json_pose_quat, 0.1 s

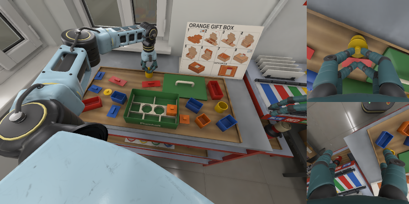R 515 -277 208, 0 0 -100, 0 100 0, 112, tips 19 -66 131, 19 66 131, -19 66 131, -19 -66 131. L 580 366 77, 0 0 -100, 70 -71 0, 9, tips 18 12 130, 19 -13 131, -19 -6 128, -19 5 128. Base. Head 33 56. Camera 115 39 554, 47 30 -83, 54 -84 0
{"right": {"position": [0.515, -0.277, 0.208], "rotation": [0.001, 0.000, -1.000, 0.000], "gripper": 0.112, "thumb": [0.019, -0.066, 0.131], "index": [0.019, 0.066, 0.131], "middle": [-0.019, 0.066, 0.131], "ring": [-0.019, -0.066, 0.131]}, "left": {"position": [0.580, 0.366, 0.077], "rotation": [0.000, 0.925, 0.381, -0.002], "gripper": 0.009, "thumb": [0.018, 0.012, 0.130], "index": [0.019, -0.013, 0.131], "middle": [-0.019, -0.006, 0.128], "ring": [-0.019, 0.005, 0.128]}, "base": [0.000, 0.000, 0.000], "head": [0.567, 0.972]}

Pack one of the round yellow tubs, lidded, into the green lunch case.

{"right": {"rotation": [0.002, 0.000, -1.000, 0.000]}, "left": {"position": [0.582, 0.366, 0.062], "rotation": [0.000, 0.924, 0.381, 0.000], "gripper": 0.000, "thumb": [0.018, -0.001, 0.125], "index": [0.019, 0.008, 0.121], "middle": [-0.019, 0.005, 0.122], "ring": [-0.019, -0.007, 0.122]}, "head": [0.566, 0.971]}
